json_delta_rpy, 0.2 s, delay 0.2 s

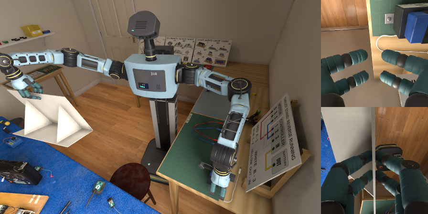R 405 -549 391, -17 0 -99, -99 0 17, 0, tips 19 -6 130, 19 6 130, -19 6 130, -19 -6 130. L 521 431 116, 3 13 -99, -96 27 0, 17, tips 19 16 109, 19 -17 109, -19 -16 109, -19 16 109. Base. Camera 853 318 800, -74 -27 -62, -28 96 -8

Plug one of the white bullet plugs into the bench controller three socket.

{"left": {"position": {"x": 1.0, "y": 11.2, "z": -22.3}}}
